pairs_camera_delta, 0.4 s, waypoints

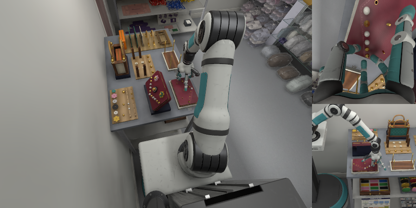R 193 -187 981, 0 50 87, -96 -23 13, 37, tips 0 -27 147, 106 -35 135, 15 21 147, -16 21 147, -112 -37 130. Base. Head -12 60. Camera 825, 0 -50 -87

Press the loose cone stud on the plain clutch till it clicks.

position x=-12 y=-4 z=+1 grip=-15 thumb thumb_x=+0 thumb_y=+9 thumb_z=+0 index index_x=+6 index_y=-2 index_z=-6 middle middle_x=-5 middle_y=-6 middle_z=+0 ring ring_x=+5 ring_y=-6 ring_z=+0 little little_x=-1 little_y=+0 little_z=-1 | base forward=+0 left=+0 turn_left=+0.0
